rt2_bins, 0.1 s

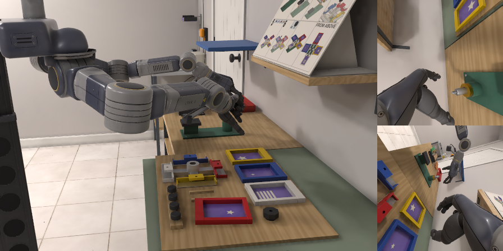R 559 -285 157, 63 -9 -77, 39 90 21, 50, tips 15 14 124, 24 79 125, 6 80 125, -10 40 67, -21 39 59. L 753 57 145, 59 27 -76, -42 91 0, 96, tips 15 12 123, 24 -105 125, 6 -107 126, -10 -40 66, -21 -39 59. Base. Camera -101 -1189 517, 45 84 -31, 88 -48 -2

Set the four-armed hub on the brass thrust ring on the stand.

0 128 128 128 128 128 128 122 128 128 128 128 128 128 128 128 128 128 128 128 128 128 128 128 128 128 128 128 128 0 128 128 128 128 128 128 128 128 128 128 128 128 128 128 128 128 128 125
